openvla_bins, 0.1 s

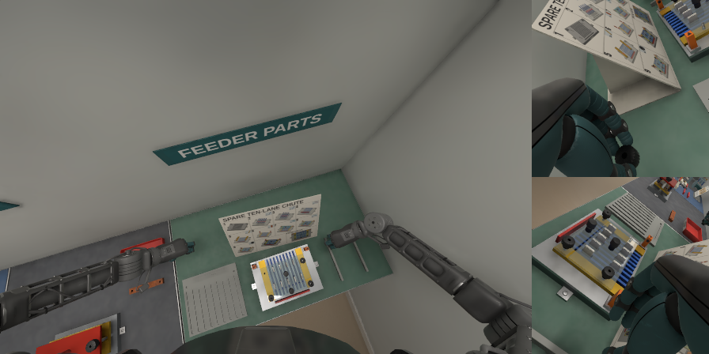R 301 280 808, 0 36 93, -93 35 -13, 28, tips 15 25 124, 24 68 125, 7 69 125, -10 40 66. L -335 313 779, -1 36 93, -87 45 -18, 16, tips 15 -32 124, 24 -64 125, 6 -63 125, -10 -43 56. Base. Head 0 69. Camera 993, 0 -36 -93

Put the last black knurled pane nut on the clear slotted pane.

128 128 128 128 128 128 74 128 128 128 128 128 128 128 128 128 128 128 128 145 135 127 128 128 128 4 128 128 128 128 128 128 128 128 128 128 128 128 128 128 128 128 128
